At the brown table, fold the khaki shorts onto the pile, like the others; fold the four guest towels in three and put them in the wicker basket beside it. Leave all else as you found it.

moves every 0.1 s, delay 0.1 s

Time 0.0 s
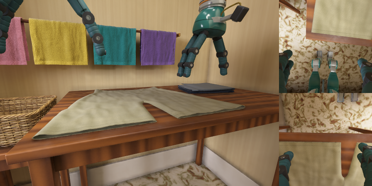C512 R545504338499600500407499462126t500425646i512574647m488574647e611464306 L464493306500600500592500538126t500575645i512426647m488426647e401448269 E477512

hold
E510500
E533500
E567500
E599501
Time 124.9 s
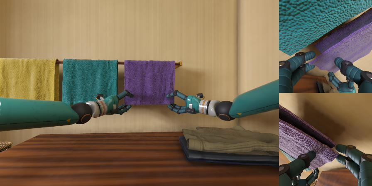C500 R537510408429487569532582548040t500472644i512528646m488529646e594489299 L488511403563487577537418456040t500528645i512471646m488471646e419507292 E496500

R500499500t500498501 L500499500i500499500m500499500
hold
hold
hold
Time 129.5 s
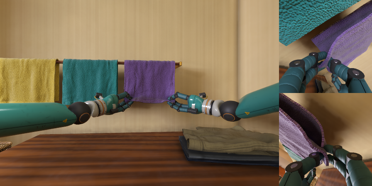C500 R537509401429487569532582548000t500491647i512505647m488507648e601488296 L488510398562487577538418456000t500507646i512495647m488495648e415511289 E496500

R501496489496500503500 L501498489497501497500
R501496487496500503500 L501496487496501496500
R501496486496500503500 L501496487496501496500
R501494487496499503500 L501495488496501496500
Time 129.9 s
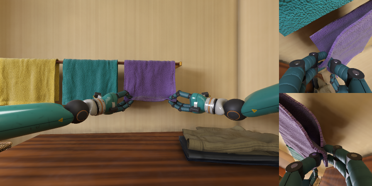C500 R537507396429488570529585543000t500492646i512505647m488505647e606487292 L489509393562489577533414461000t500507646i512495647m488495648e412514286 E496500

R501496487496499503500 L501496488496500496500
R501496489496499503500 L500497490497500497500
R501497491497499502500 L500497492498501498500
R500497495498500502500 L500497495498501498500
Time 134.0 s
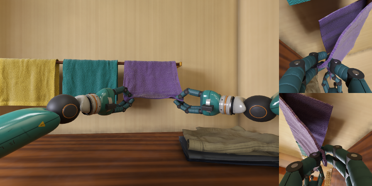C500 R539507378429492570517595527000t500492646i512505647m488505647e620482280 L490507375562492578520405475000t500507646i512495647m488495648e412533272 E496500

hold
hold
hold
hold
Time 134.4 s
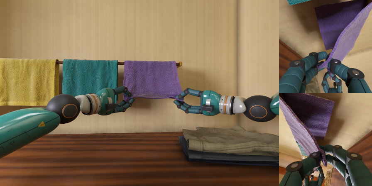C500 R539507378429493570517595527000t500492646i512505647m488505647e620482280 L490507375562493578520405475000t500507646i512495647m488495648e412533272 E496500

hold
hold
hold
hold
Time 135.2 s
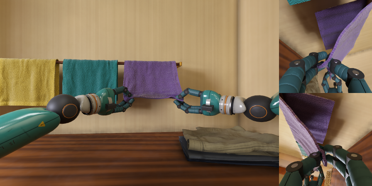C500 R539507378429493570517595527000t500492646i512505647m488505647e620482280 L490507375562493578520405475000t500507646i512495647m488495648e412533272 E496500

hold
hold
hold
hold
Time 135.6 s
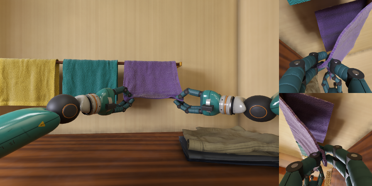C500 R539507378429493570517595527000t500492646i512505647m488505647e620482280 L490507375562493578520405475000t500507646i512495647m488495648e412533272 E496500

hold
hold
hold
hold
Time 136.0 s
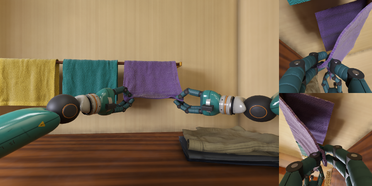C500 R539507378429493570517595527000t500492646i512505647m488505647e620482280 L490507375562493578520405475000t500507646i512495647m488495648e412533272 E496500

hold
hold
hold
hold
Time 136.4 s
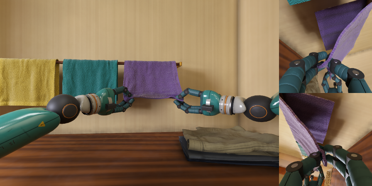C500 R539507378429493570517595527000t500492646i512505647m488505647e620482280 L490507375562493578520405475000t500507646i512495647m488495648e412533272 E496500

hold
hold
hold
hold
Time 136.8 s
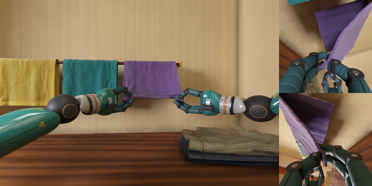C500 R539507378429493570517595527000t500492646i512505647m488505647e620482280 L490507375562493578520405475000t500507646i512495647m488495648e412533272 E496500

hold
hold
hold
hold
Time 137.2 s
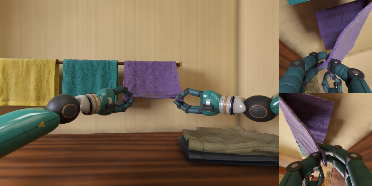C500 R539507378429493570517595527000t500492646i512505647m488505647e620482280 L490507375562493578520405475000t500507646i512495647m488495648e412533272 E496500

hold
hold
hold
hold
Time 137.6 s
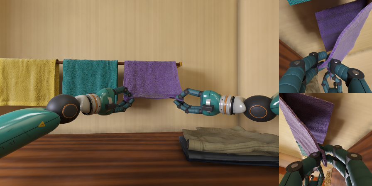C500 R539507378429493570517595527000t500492646i512505647m488505647e620482280 L490507375562493578520405475000t500507646i512495647m488495648e412533272 E496500

hold
hold
hold
hold
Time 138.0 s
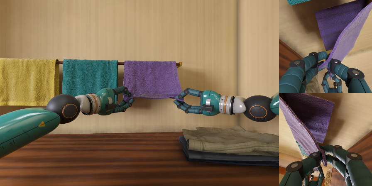C500 R539507378429493570517595527000t500492646i512505647m488505647e620482280 L490507375562493578520405475000t500507646i512495647m488495648e412533272 E496500

hold
hold
hold
hold
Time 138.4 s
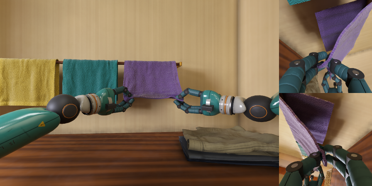C500 R539507378429493570517595527000t500492646i512505647m488505647e620482280 L490507375562493578520405475000t500507646i512495647m488495648e412533272 E496500

hold
hold
hold
hold
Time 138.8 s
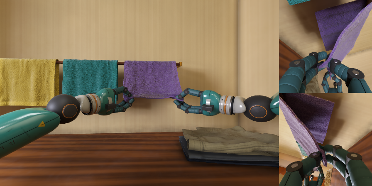C500 R539507378429493570517595527000t500492646i512505647m488505647e620482280 L490507375562493578520405475000t500507646i512495647m488495648e412533272 E496500

hold
hold
hold
hold
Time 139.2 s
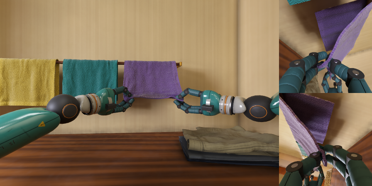C500 R539507378429493570517595527000t500492646i512505647m488505647e620482280 L490507375562493578520405475000t500507646i512495647m488495648e412533272 E496500

hold
hold
R500498500496501501500 L500498499498500500500
R500496499492501501500 L500496499496501499500
R500494499490501500500 L500494499495501498500
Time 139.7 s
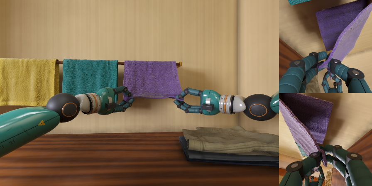C500 R539507378429495571516596523000t500492646i512505647m488505647e620481280 L490506375562494578519405477000t500507646i512495647m488495648e412533272 E496500

R501493499488502500500 L500495499493500498500
R501492499485502500500 L500494499492500499500
R501492499483502500500 L500492499492500499500
R500491499483503500500 L500491499491500498500
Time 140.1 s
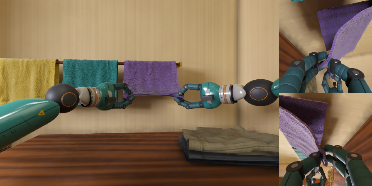C500 R539504378431509572517599504000t500493646i512505647m488505647e622476278 L490504375563501578517402487000t500507646i512495647m488495648e413532273 E496500

R500490499482504500500e503495496 L500491499490500498500
R500489499482503500500e502499497 L500490498490500498500
R500490499483503500500 L500490498491500498500
R500489499484503500500 L500490499492500498500
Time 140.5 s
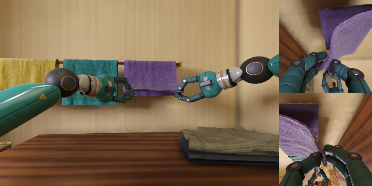C500 R539500377434528570516596477000t500493646i512505647m488505647e623473277 L490500374563510577514401501000t500507646i512495647m488495648e414530276 E496500

R500488499485503500500 L499489499492499498500
R501487499487502500500 L499488499493499498500
R501487499490502500500 L500489499494500498500
R500488499493502500500 L500488499496500498500
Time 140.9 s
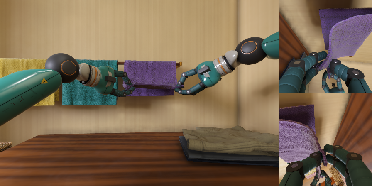C500 R539496376436541565515590459000t500493646i512505647m488505647e621468278 L490496374562516577511401511000t500507646i512495647m488495648e415526279 E496500

R500488500496501501500 L499487499497500498500
R501486500 L500485498
R501483499500501502500 L500483498499499499500
R501480499502501502500 L499481499500499499500
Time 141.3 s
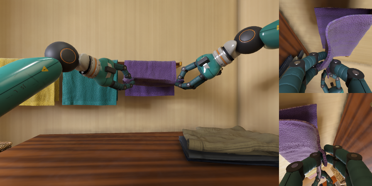C500 R539489376436544563514587452000t500493646i512505647m488505647e621466279 L491490373563518576509402516000t500506646i512495647m488495648e416523282 E496500

R500478499503501502500 L500478499500500498500
R500476499503500502500 L500476499500500498500
R501475498503500502500 L499474498
R501474498504500502500 L499473498501499499500
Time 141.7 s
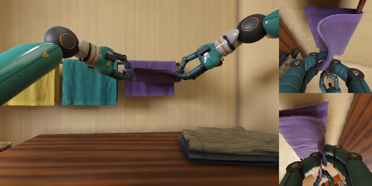C500 R539480375436540565510589456000t500493646i512505647m488505647e621463277 L491480373563517576506402516000t500506646i512495647m488495648e417519285 E496500

R500473499505500502500 L500473498501499498500
R501473499505500502500 L500473499
R501473499505500502500 L500473499501500499500
R501474499504500502500 L500473499501500499500
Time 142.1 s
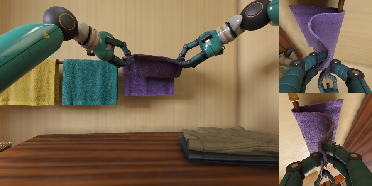C500 R539468375434534568508592462000t500493646i512505647m488504647e622461276 L491468372562515577504401515000t500507646i512495647m488495648e418513289 E496500

R501475499504500502500 L500475499501500499500
R500476499503500501500 L499476499501500499500
R500476499503500501500 L499476499
R500476499503500502500e499491498 L499476498501500499500
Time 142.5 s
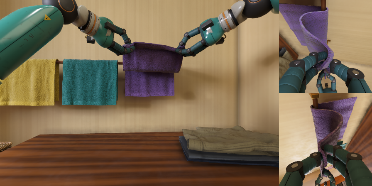C500 R539457374434528569506594467000t500493646i512505647m488504647e622459276 L491457372563513577503401514000t500507646i512495647m488495648e419507292 E496500

R501477500503500502500e499494499 L500476498
R501477500504500501500e498496501 L500476499501500499500
R500478499503500501500e498496501 L500476500
R500476499503500501500e498494500 L499476499501500499500
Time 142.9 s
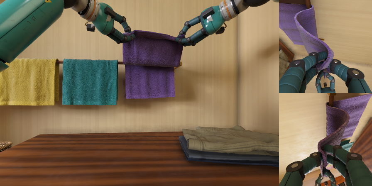C500 R539448374433524570504596471000t500493646i512505647m488504647e621457276 L491448371563511577502401513000t500507646i512495647m488495648e420500295 E496500

R501476499503500501500 L499476498
R501477499503500501500 L499477499501499499500
R501476499503499501500 L500475499
R501476500503499501500 L500477499501500499500
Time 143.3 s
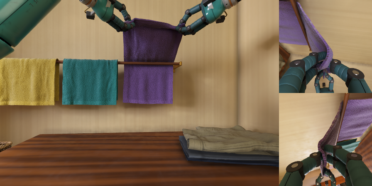C500 R539436374432520571503597476000t500493646i512505647m488504647e620454276 L491436371563509577501401511000t500507646i512495647m488495648e421492297 E496500

R501476499503500501500 L500477499
R500477499503500501500 L499477498501500500500
R500476499504500501500 L499476498502500500500
R501477499504500501500 L500476499
